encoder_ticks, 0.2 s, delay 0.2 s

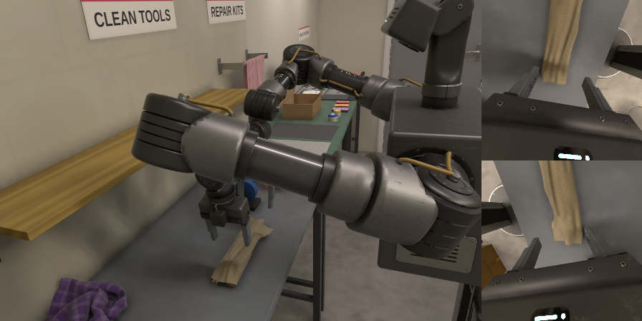R joints 110 21 -113 112 -59 11 -89, 482 -102 116, 0 17 -98, 100 1 1, 80. L joints 112 18 -116 111 -55 12 -85, 480 87 116, 0 -17 -98, -100 -1 0, 80. Torso joints 734. Base. Camera 128 759 637, 38 -84 -38, -92 -38 -8
3299,2284,764,3321,1381,2177,1033,80,3322,2251,732,3317,1422,2187,1075,80,734,0,0,2048

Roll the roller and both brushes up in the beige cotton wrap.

3295,2287,759,3320,1380,2173,1027,76,3317,2252,727,3317,1422,2181,1072,76,734,0,0,2048
